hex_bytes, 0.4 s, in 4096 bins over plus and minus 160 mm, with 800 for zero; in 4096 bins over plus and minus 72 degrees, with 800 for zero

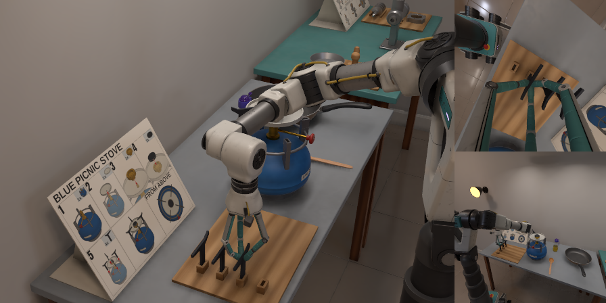R 47 988 1096, 0 100 0, -91 0 41, 1, tips 0 -8 199, 3 5 199, -4 5 198. Base. Camera 1089, 1 53 85, 100 -1 0

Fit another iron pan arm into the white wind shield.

7C9802591803801867CEC800800800800800800800800800800800800
